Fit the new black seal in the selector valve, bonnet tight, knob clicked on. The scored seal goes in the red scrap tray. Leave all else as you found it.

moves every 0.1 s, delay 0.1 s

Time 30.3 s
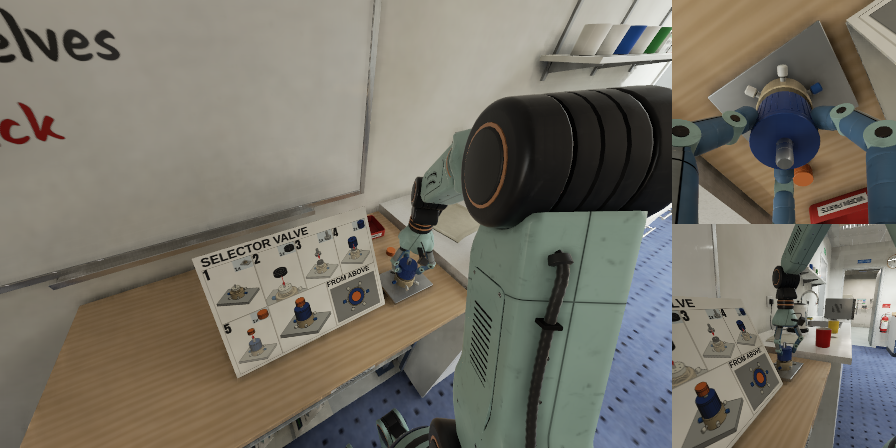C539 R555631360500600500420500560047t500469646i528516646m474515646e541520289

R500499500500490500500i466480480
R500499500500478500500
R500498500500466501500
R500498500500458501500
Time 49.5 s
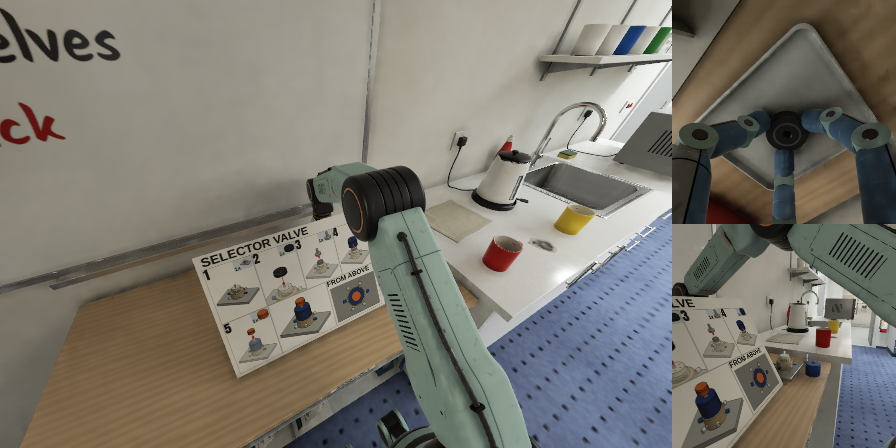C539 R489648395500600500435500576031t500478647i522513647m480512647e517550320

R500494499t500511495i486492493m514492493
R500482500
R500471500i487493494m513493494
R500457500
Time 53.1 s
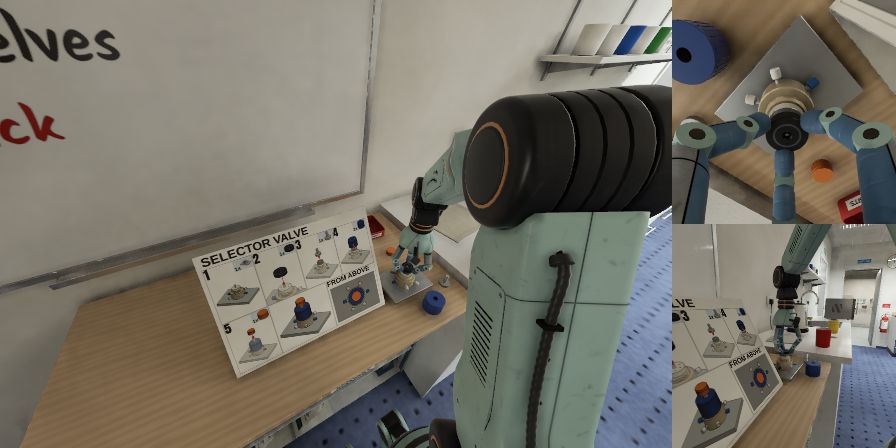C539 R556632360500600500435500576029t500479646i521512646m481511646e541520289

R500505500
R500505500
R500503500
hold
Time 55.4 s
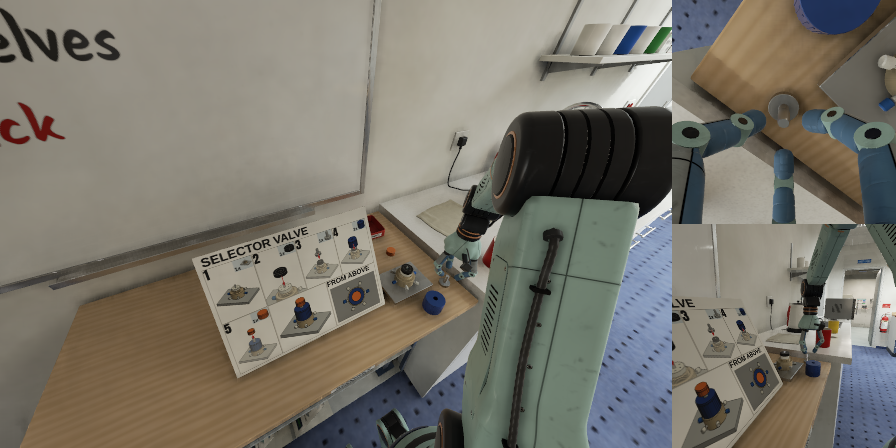C539 R589638359500600500436500577035t500475646i522513646m478513646e554525297

R500506499
R500511499t500504500i496498500m504498500
R500513500
R500513500t500504500i496498500
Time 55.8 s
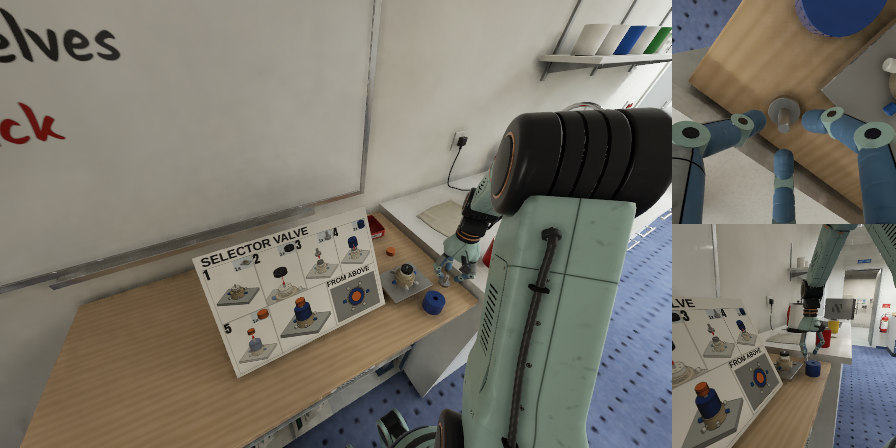C539 R589640359500600500436500577034t500475646i521513646m478512646e554525298

R500510500t500504500i496497500m504498500
R500507500t500504500i496497500m504498500
Rt500504500i496497500m504498500
R500502500t500504500i496498500m504498500
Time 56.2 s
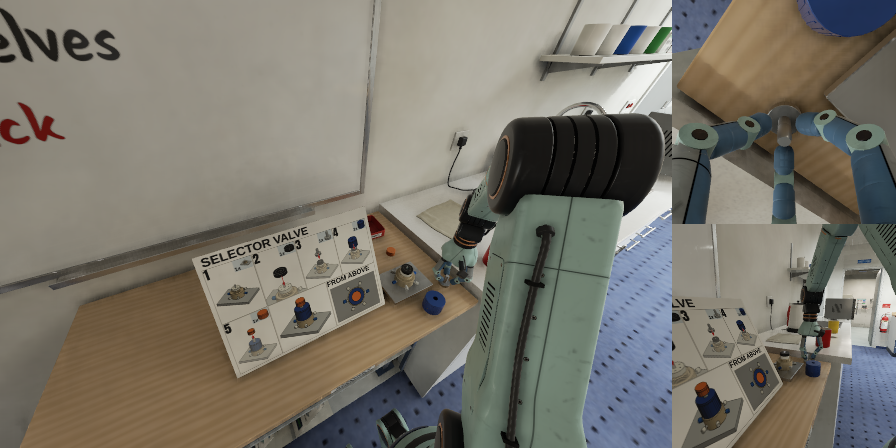C539 R589645359500600500436500577023t500481646i517510647m483510646e555527300

Rt500504500i496498500m504498500
Rt500504500i496498500m504498500
Rt500504500i496498500m504497500
Rt500504500i496497500m504497500
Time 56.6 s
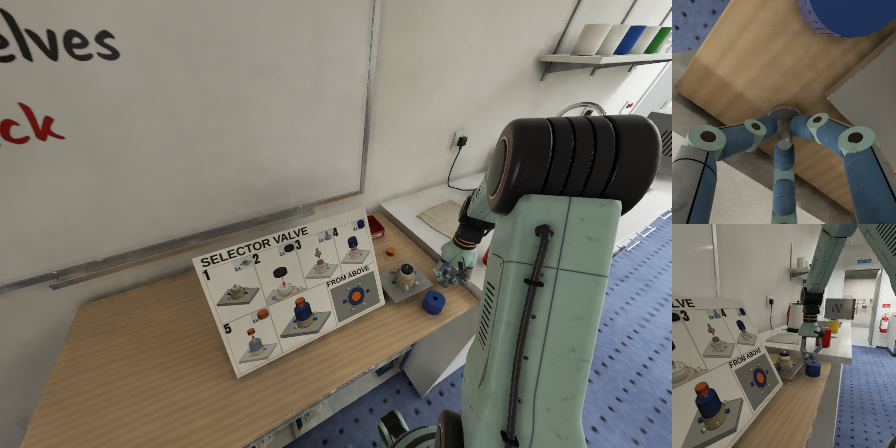C539 R589645359500600500436500577013t500486646i512507647m487508647e555527301

Rt500502500i499500500m504497500
Rt500502499i496498498m503498498
Rt500507496i490494494m509495494
R499497499t500509495i487492492m511493492
R498491500i488493493
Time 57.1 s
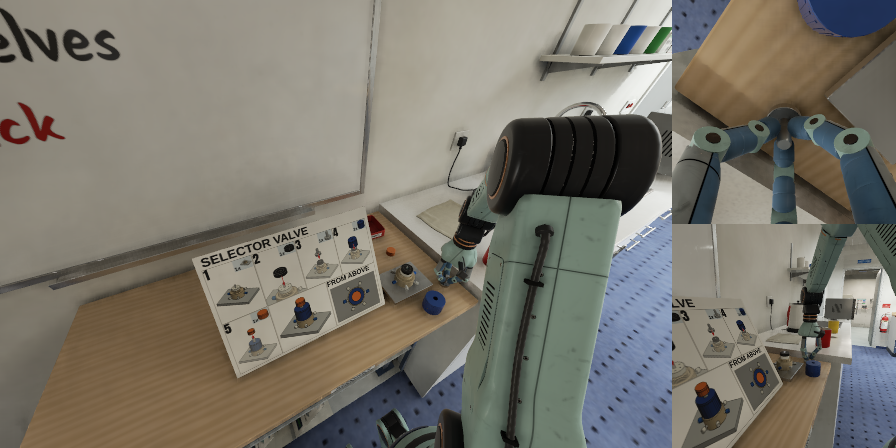C539 R589645359500600500436500577008t500488646i510506647m490506646e555527301

R493479500
R485468500m510494494
R468461501t500509495i487493492m512494493
R453461502t500510495i486492491m514493492
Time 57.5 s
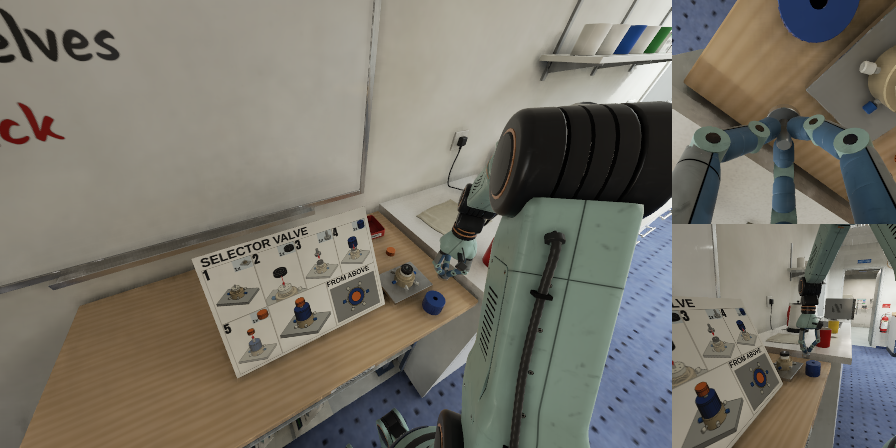C539 R583634359500600500436500577007t500488646i510506646m490506646e552524296

R444469501t500511494i484491490m515492491
R444481501
R457493501
R474503501t500511494
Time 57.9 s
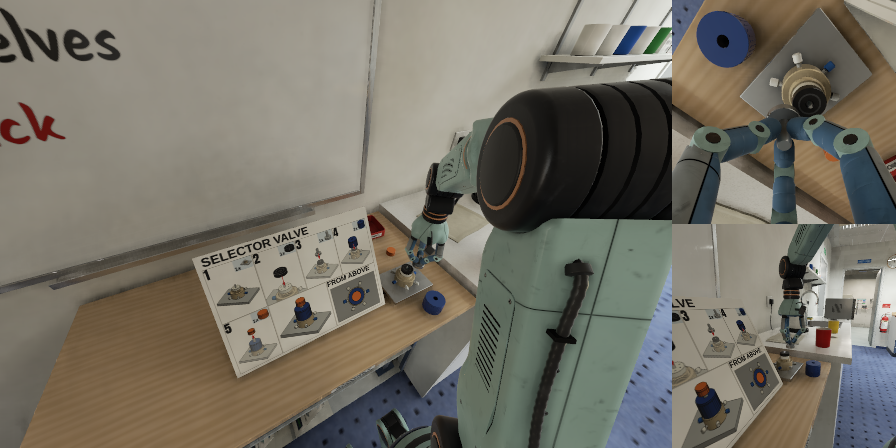C539 R560622360501600500436500577006t500489646i510506646m490506646e543518286

R488505501
hold
R500500500
hold
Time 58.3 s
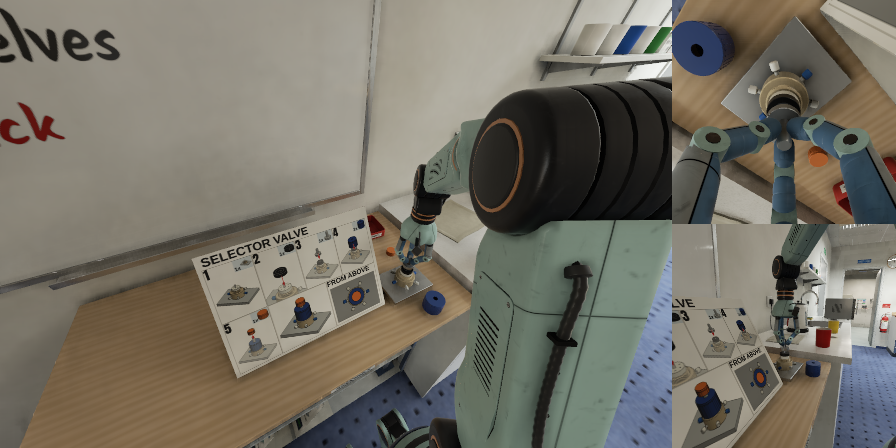C539 R555624360500600500436500577006t500489646i510506646m490506646e541518286

hold
R500502500
R500503500
R499504500
R499504500
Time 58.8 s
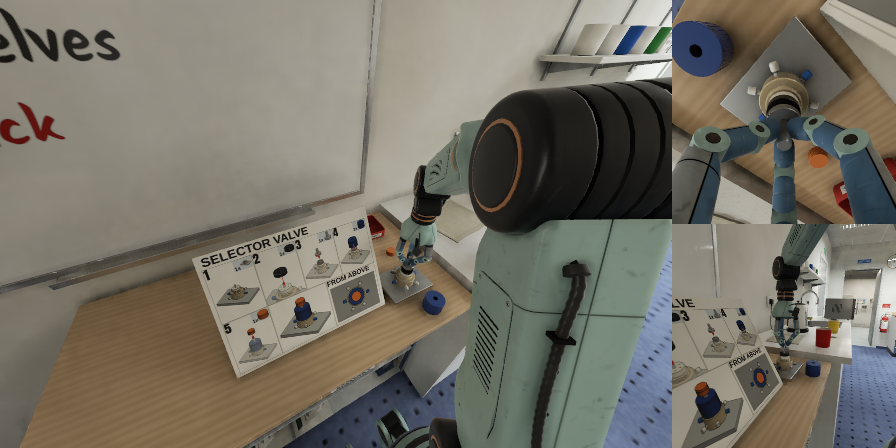C539 R555625360500600500436500577006t500489646i510506646m490506646e541519286

R500504500
R500504500
R500504500
R500504500
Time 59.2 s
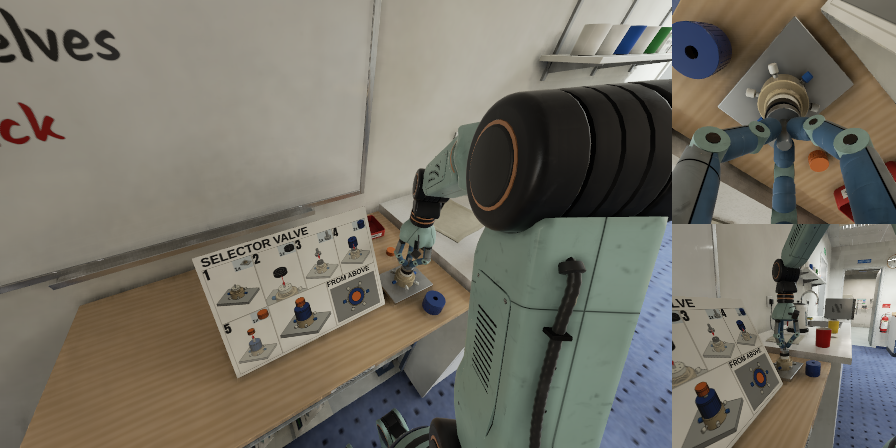C539 R555627360500600500436500577006t500489646i510506646m490506646e541519287

hold
R500500500
hold
hold
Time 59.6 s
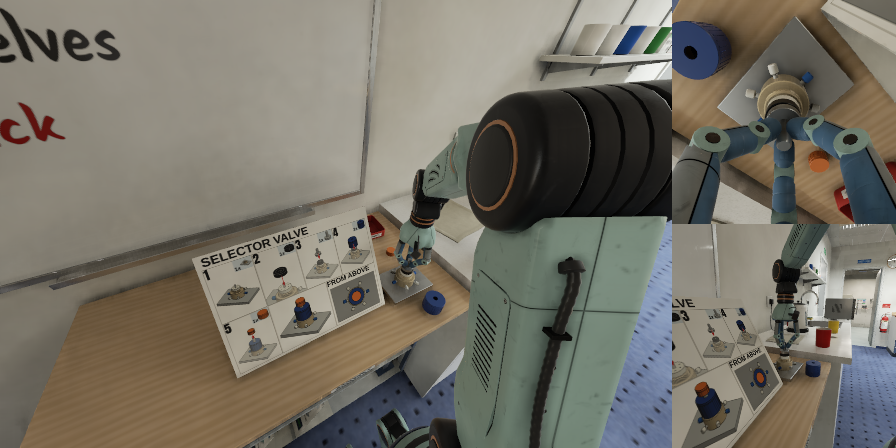C539 R555627360500600500436500577006t500489646i510505646m490506646e541519287

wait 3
R500500500t500510495i487492492m513492492
R500499500t500504498i494497497m505497497
R500496500t500499500i501500500m499500500
R500492500t500497500i502501500m498502500
R501483499t500496500i504502500m496502500
R502476497t500499500i502501500m499501500
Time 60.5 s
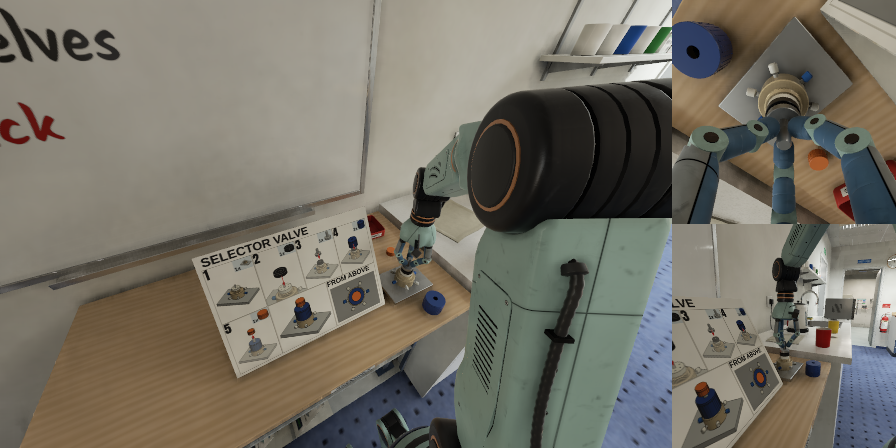C539 R555625360500600500436500577010t500487646i511506647m489507646e541519286

R509478488t500495500i506503500m495503500
R518487478t500483500i515509500m485509500
R526505468t500473500i524514500m476514500
R529523463
